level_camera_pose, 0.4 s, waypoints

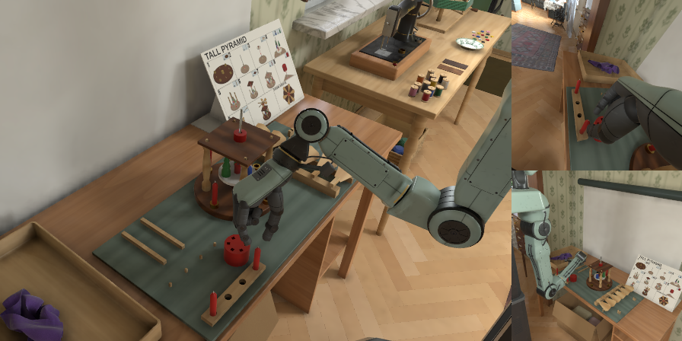R 59 706 659, 6 97 -26, -94 -4 -35, 12, tips 20 34 148, 21 79 150, 8 52 89, -14 49 79. Base. Camera 821, 5 62 78, 100 -8 0
R515676415506597474406496465012t500500500i500500500m500500500r500500500 B500500500

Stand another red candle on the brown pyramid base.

R516684413506597474406496465012t500502500i500496500
